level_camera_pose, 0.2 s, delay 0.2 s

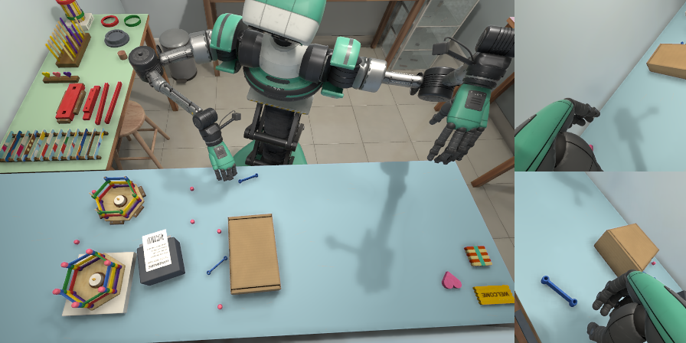R -92 838 464, 1 100 1, 48 0 -88, 17, tips 15 31 124, 21 63 125, 4 62 125, -12 63 121, -28 65 109. L 445 512 380, 0 100 -1, 31 1 95, 96, tips 15 12 123, 21 -106 124, 4 -106 125, -13 -107 122, -28 -104 102. Base. Camera 912, 1 88 48, 100 -1 0
R477710366501600501548500412017t500500500i500500500m500500500r500500500l500500500 L611628345500600499531501595096t500500500i500500500m500500500r500500500l500500500 B500500500

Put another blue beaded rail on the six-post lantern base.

R495717368501600501551500414017t500501500r500499500
